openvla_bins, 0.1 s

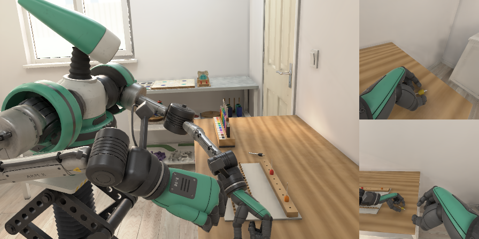R 45 158 566, 20 60 78, 96 3 -27, 13, tips 15 27 124, 15 67 126, 6 44 74, -10 41 66, -21 39 60. L 161 300 728, -21 93 -29, -90 -8 42, 14, tips 15 -26 125, 15 -66 125, 6 -43 74, -10 -40 66, -21 -39 59. Base. Camera 522, -5 -96 -28

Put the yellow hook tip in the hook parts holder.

128 128 128 128 128 128 36 128 128 128 128 128 128 128 128 128 128 128 128 128 128 128 129 130 128 128 128 128 35 128 128 128 128 128 128 128 128 128 128 128 128 128 128 128 128 128 128
